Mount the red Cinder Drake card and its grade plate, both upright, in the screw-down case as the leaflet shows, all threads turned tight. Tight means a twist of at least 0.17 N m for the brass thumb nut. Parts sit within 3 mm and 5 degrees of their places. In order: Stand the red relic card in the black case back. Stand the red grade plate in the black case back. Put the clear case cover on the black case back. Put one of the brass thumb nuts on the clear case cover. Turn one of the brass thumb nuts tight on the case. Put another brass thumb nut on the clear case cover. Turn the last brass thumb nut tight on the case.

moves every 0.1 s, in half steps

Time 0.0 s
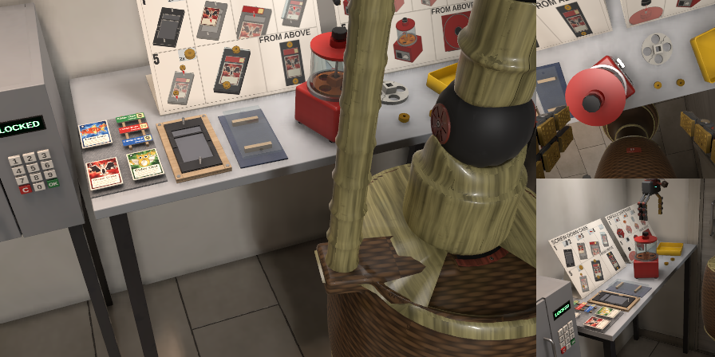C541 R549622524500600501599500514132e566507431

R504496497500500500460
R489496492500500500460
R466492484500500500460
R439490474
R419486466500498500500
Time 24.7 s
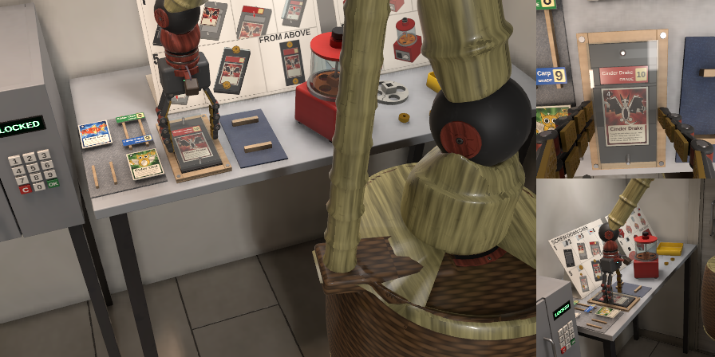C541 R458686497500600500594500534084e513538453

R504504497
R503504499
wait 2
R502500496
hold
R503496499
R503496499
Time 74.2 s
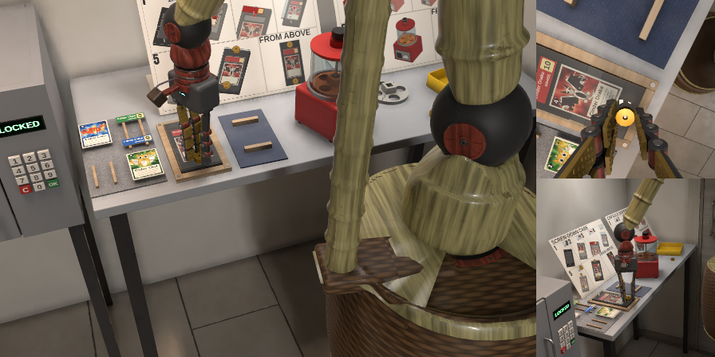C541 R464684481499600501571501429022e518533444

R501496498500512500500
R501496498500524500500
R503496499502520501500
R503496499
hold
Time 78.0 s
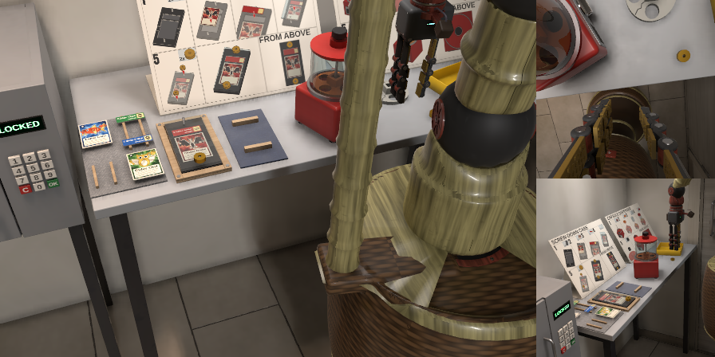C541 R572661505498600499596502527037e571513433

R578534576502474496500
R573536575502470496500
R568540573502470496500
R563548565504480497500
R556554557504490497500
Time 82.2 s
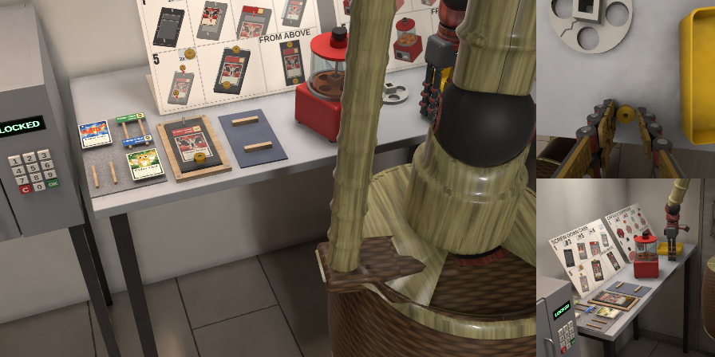C541 R594688528500600500588500548025e582533469

hold
hold
hold
hold
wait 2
R498474499
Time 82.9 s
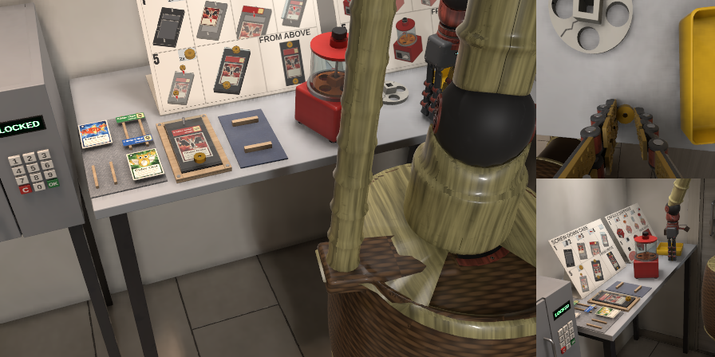C541 R594688528500600500588500548022e582533469

R492448502
R474428515
R455422526500498500500
R440428536500488500500
R433440541499476502500
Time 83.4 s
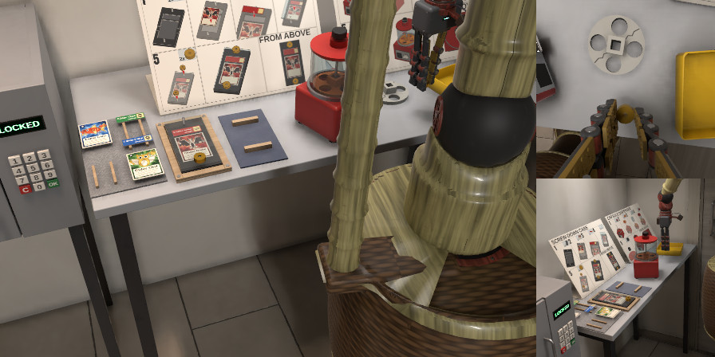C541 R583670534501600500585499553022e577526462

R425450546499470502500
R420454552502470501500
R415458552502472501500
R412460550501474503500
R410464545499474502500
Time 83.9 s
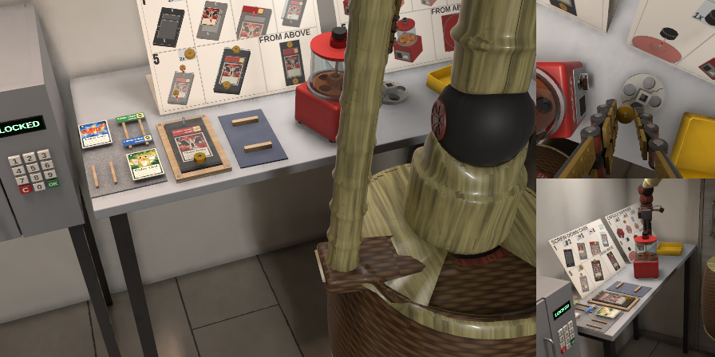C541 R561659548501600500568500573022e567525465

R407466543502472501500
R403470537502472501500
R399474528501476503500
R397482515501478503500
R396490503501478503500
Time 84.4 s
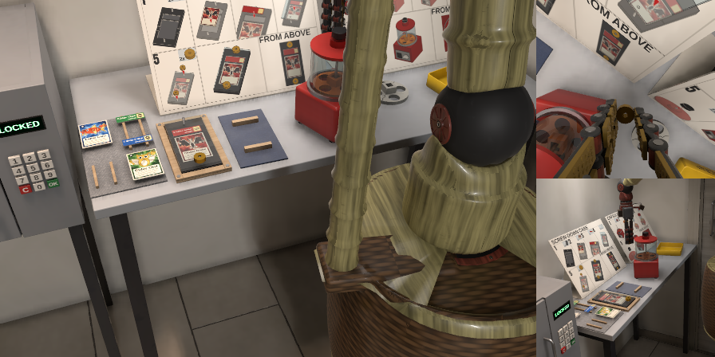C541 R533654556501600500549499587022e556528470

R397498488501480503500
R400506476501482503500
R400510467502482501500
R402512459499482502500
R405514454499478502500
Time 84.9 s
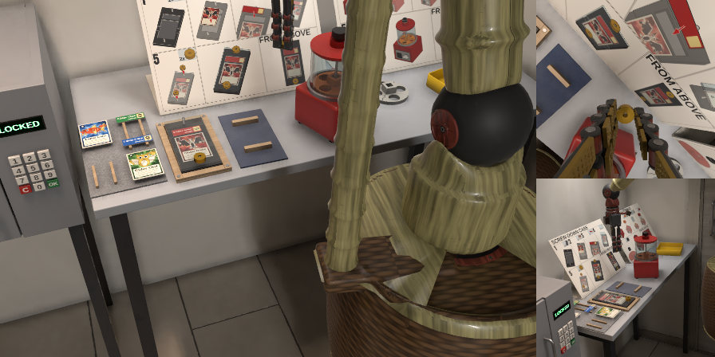C541 R505656549501600500533499594022e543530469

R408514451501476503500
R411516446501476503500
R412516444499476502500
R412516444499476502500
R412516444501478503500
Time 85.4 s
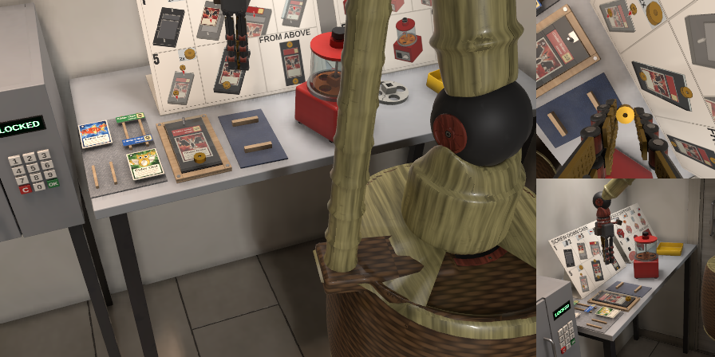C541 R480662535500600501511499599022e532532464

R413518442501476503500
R413520442499474502500
R417524444499472502500
R422526447499472502500
R427532450499482502500
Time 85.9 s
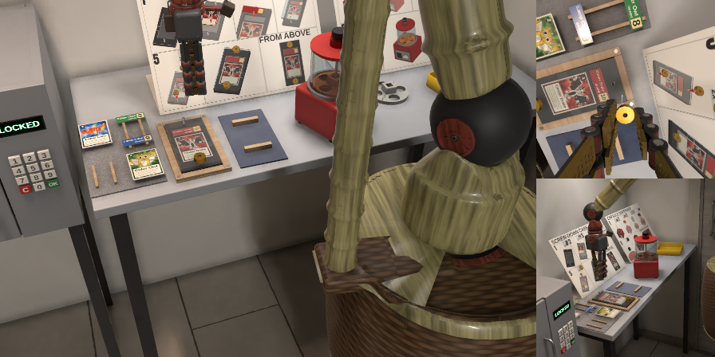C541 R457669520500600501487499599022e519537460

R433536455
R453536468
R478530482501500503500
R495514493
hold
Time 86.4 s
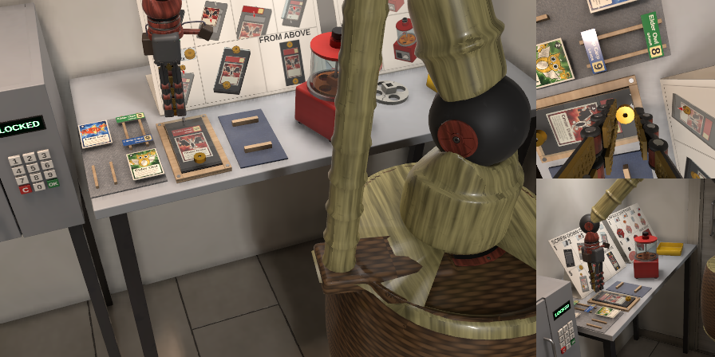C541 R448677515499600501486499599022e511543460

hold
hold
R501498498
hold
R504498500
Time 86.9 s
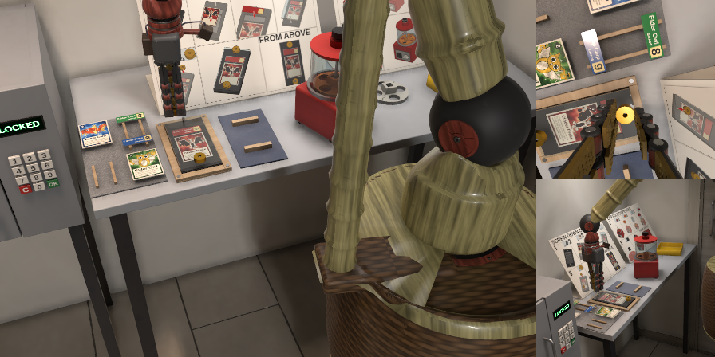C541 R447677515499600501486499599022e511543460

R509498500
R511500501
R511502501
R511502501
R511502501
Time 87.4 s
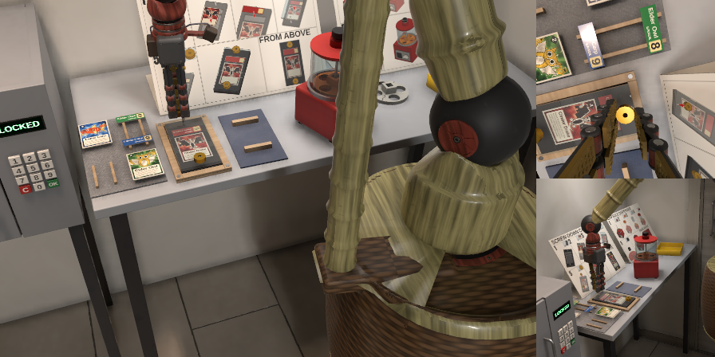C541 R450679516499600501486499599022e511543460

R511500501
R511502501
R509502500
R505504498
R503506499
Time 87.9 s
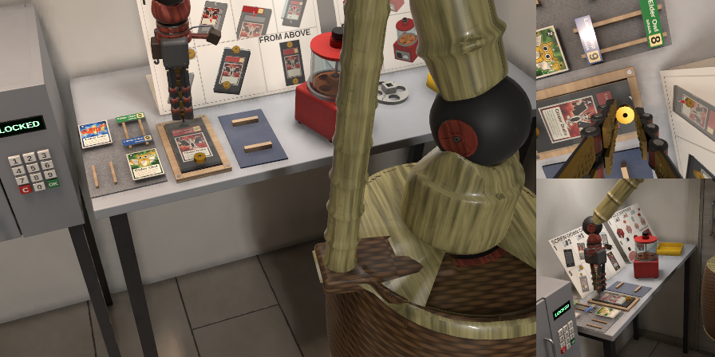C541 R451680516499600501486499599022e512543461

R503506499
R503506499
R503506499
R501504498
R503496499
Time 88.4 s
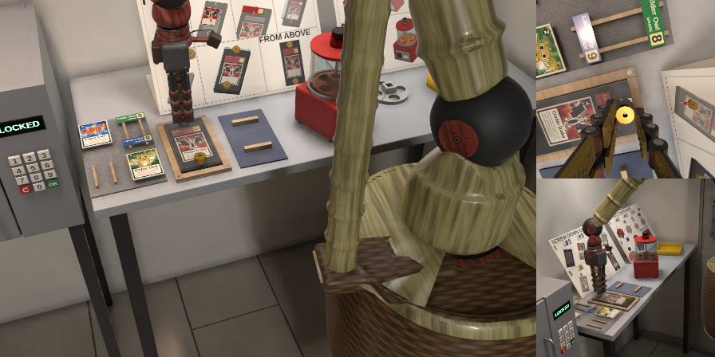C541 R451682516499600501486499599022e511545462

hold
hold
hold
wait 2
R501496498500546500500
R501496498500592500500
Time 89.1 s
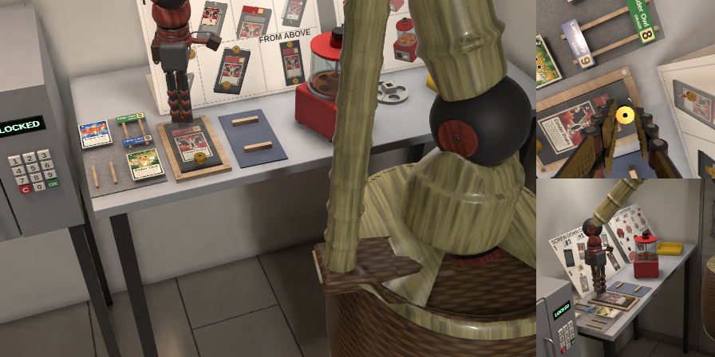C541 R451682516500600501509499600022e511544462

R501496498500608500500
R501496498500610500500
R503496499500612500500
R503496499500610500500
R502496501500610500500
